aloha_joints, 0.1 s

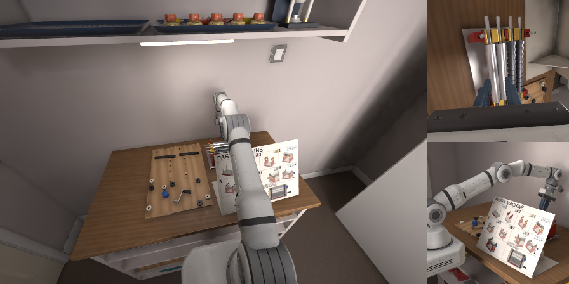R joints 4 66 40 -2 101 85, 706 -57 1006, -45 -1 -89, -89 -2 45, 25. Torso joints 569. Base. Camera 7 135 1608, 73 -14 -67, -18 -98 0
[0.074, 1.149, 0.692, -0.041, 1.764, 1.481, 0.23, 0.569, 0.000, 0.000, 0.000]

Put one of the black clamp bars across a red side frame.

[0.045, 1.091, 0.708, -0.034, 1.772, 1.511, 0.28, 0.569, 0.000, 0.000, 0.000]
